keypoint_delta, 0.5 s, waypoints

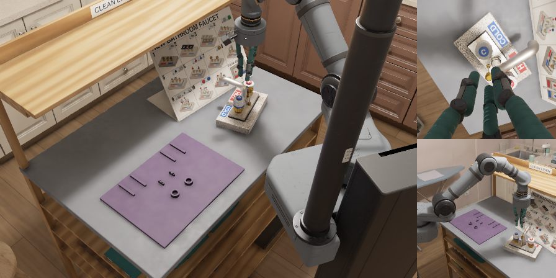R 134 867 1218, 0 100 1, -94 -1 33, 23. Base. Camera 1072, 0 70 72, 100 0 0

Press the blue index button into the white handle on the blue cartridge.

R518477515539500485462500511 B500500500
